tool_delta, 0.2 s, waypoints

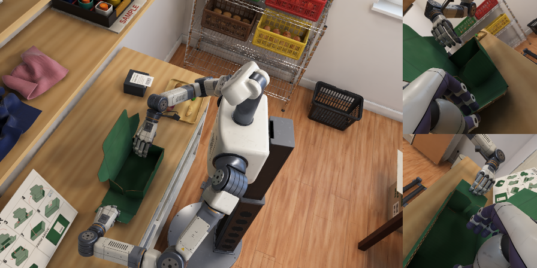R -37 1396 944, -6 98 -20, -30 -21 -93, 60, tips 15 10 124, 21 84 125, 4 84 125, -12 85 122, -28 87 109. L -140 1475 646, 13 90 42, -29 44 -85, 2, tips 15 -36 123, 21 -53 125, 3 -54 125, -13 -51 122, -28 -51 109. Base. Camera 2366, 12 79 60, 99 -15 0

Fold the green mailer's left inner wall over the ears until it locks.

R497557514478499500501t500500500i500500500m500500500r500500500l500500500 L500502502499501499498t501486495i500507497m501507497r501506497l500500500 B500500500
